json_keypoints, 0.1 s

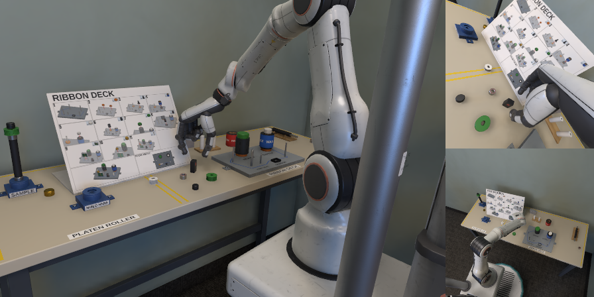R 622 -98 73, 1 -1 -100, 86 52 0, 31, tips 21 30 176, 22 102 178, 9 62 106, -14 57 94, -30 56 85. Base. Camera -204 604 450, 67 -67 -32, -70 -71 5
{"arm": {"points": [620.6, -97.6, 193.4, 600.0, -111.4, 73.3, 643.3, -85.3, 73.5], "thumb": [20.8, 30.3, 176.4], "index": [21.5, 102.5, 178.3], "middle": [9.0, 61.8, 105.6], "ring": [-14.2, 57.2, 94.1], "little": [-30.5, 55.5, 85.0]}, "base": [0.0, 0.0, 0.000]}

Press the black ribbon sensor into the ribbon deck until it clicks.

{"arm": {"points": [617.8, -92.9, 185.6, 600.5, -104.9, 65.5, 636.9, -82.4, 65.7], "thumb": [21.8, 35.3, 176.3], "index": [21.5, 96.5, 178.2], "middle": [8.6, 62.0, 105.9], "ring": [-14.3, 57.2, 94.3], "little": [-30.2, 55.6, 85.0]}, "base": [0.2, 0.0, 0.000]}
